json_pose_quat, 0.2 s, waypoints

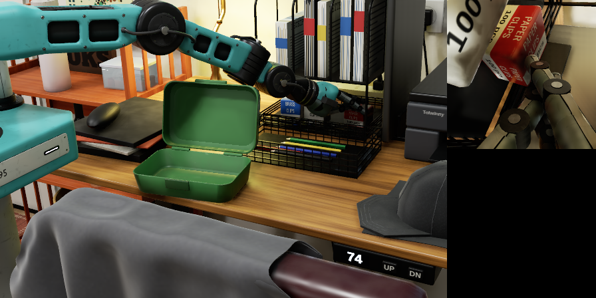R 478 715 787, 53 70 -48, 24 41 88, 0, tips 0 20 119, 19 9 131, 0 30 133, -19 8 131. Camera 978 -633 1283, -50 78 -38, 85 52 -5
{"arm": {"position": [0.478, 0.715, 0.787], "rotation": [0.178, 0.252, 0.822, 0.480], "gripper": 0.000, "thumb": [0.000, 0.020, 0.119], "index": [0.019, 0.009, 0.131], "middle": [0.000, 0.030, 0.133], "ring": [-0.019, 0.008, 0.131]}}

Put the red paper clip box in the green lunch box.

{"arm": {"position": [0.479, 0.715, 0.785], "rotation": [0.192, 0.253, 0.812, 0.489], "thumb": [0.000, 0.031, 0.111], "index": [0.019, -0.010, 0.124], "middle": [0.000, 0.009, 0.131]}}
